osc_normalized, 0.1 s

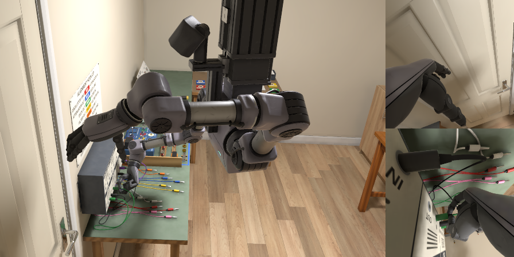R 440 -391 939, 75 66 -7, -36 32 -87, 0, tips 14 43 105, 22 55 111, 5 45 63, -12 43 56, -28 40 51. L 502 367 1620, 13 -18 -98, -98 15 -16, 96, tips 15 12 123, 26 -105 124, 5 -106 125, -16 -106 122, -40 -102 103. Base. Camera 482 1174 2103, -23 -86 -47, -97 23 4

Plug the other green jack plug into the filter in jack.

[-0.019, 0.002, -0.008, -0.004, 0.009, 0.000, 1.00, 0.000, 0.000, 0.000, 0.000, 0.000, 0.000, 0.000, 0.000, 0.000, 0.000, 0.000, 0.000, 0.000, 0.000, 0.000, 0.000, 0.000, 0.000, 0.000, 0.000, 0.000, -1.00, 0.000, 0.000, 0.000, 0.000, 0.000, 0.000, 0.000, 0.000, 0.000, 0.000, 0.000, 0.000, 0.000, 0.000, 0.000, 0.002, 0.000, 0.001]
